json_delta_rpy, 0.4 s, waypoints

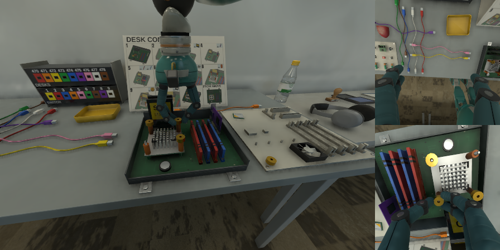R 483 -31 72, 1 0 -100, 11 99 0, 12, tips 0 -15 146, 12 14 147, -12 14 147. L 511 371 313, 0 1 -100, 0 -100 -1, 126, tips 0 75 145, 12 -74 147, -12 -74 147. Base. Head -8 33. Camera 196 -13 235, 83 -12 -54, -14 -99 0

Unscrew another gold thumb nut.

{"right": {"position": {"x": 2.0, "y": -0.3, "z": 0.0}, "rotation": {"roll": -0.3, "pitch": 0.4, "yaw": 39.0}, "grip": 0.00, "thumb": {"thumb_x": 0.0, "thumb_y": 12.3, "thumb_z": -5.0}, "index": {"index_x": 0.0, "index_y": -10.2, "index_z": -3.3}, "middle": {"middle_x": 0.0, "middle_y": -8.2, "middle_z": -3.1}}, "left": {"position": {"x": -0.2, "y": 0.1, "z": -0.3}}, "base": {"forward": 0.0, "left": -0.2, "turn_left": 0.0}, "head": {"pan": 0.5, "tilt": -0.4}}
